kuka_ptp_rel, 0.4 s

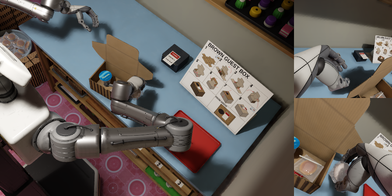R joints 71 57 -102 133 15 -71 106, 552 -120 937, 11 1 -99, 98 15 11, 57, tips 13 15 134, 25 87 135, 7 89 135, -12 83 131. L joints 69 86 -91 121 46 -9 100, 622 242 1064, 0 -71 -71, -100 0 1, 27, tips 15 -29 134, 25 -72 135, 6 -73 135, -11 -73 131. Torso joints 771. Base. Camera -54 -621 2213, 42 29 -86, 67 -74 8

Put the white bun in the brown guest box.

R: PTP_REL {A1 1.61, A2 -12.72, A3 0.17, A4 -5.72, A5 0.54, A6 -3.25, A7 1.02}
R: GRIP(42.5)
L: PTP_REL {A1 0.15, A2 0.05, A3 -0.06, A4 0.08, A5 0.08, A6 -0.06, A7 0.00}
L: GRIP(27.3)
